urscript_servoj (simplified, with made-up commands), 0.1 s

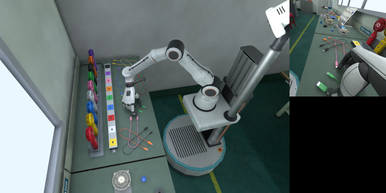R joints 31 43 92 -114 -84 97, 544 -124 21, -28 21 -94, 52 85 3, 48, tips 24 15 175, 21 108 171, 9 62 105, -14 57 94, -30 56 85. Torso joints 480. Base. Camera 675 662 1137, -15 -62 -77, -97 24 -1
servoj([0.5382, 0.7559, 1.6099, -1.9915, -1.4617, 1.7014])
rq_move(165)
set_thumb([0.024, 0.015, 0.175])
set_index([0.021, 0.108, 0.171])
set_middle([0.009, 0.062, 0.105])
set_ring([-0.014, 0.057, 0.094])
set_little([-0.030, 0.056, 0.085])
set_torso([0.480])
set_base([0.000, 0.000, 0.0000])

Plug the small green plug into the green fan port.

servoj([0.5397, 0.7592, 1.6175, -1.9813, -1.4577, 1.6841])
rq_move(191)
set_thumb([0.021, 0.026, 0.165])
set_index([0.023, 0.098, 0.156])
set_middle([0.009, 0.062, 0.106])
set_little([-0.030, 0.056, 0.084])
set_base([0.000, 0.000, 0.0003])
